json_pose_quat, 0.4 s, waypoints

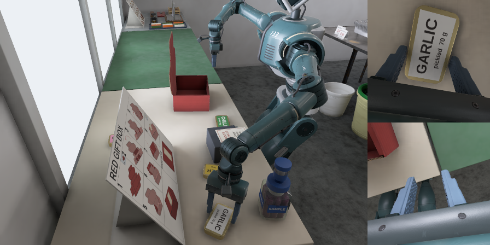R 371 -199 137, 0 0 -100, 6 -100 0, 40. L 370 748 23, 12 24 -96, 91 -41 1, 67. Base. Camera 437 1251 678, 7 -83 -55, -100 -7 -2
{"right": {"position": [0.371, -0.199, 0.137], "rotation": [0.002, -1.000, -0.031, 0.000], "gripper": 0.040}, "left": {"position": [0.370, 0.748, 0.023], "rotation": [0.070, -0.832, -0.538, -0.115], "gripper": 0.067}, "base": [0.000, 0.000, 0.000]}

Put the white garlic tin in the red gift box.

{"right": {"rotation": [0.002, -1.000, -0.031, -0.003]}, "left": {"position": [0.371, 0.746, 0.033], "rotation": [0.070, -0.830, -0.541, -0.114], "gripper": 0.047}}
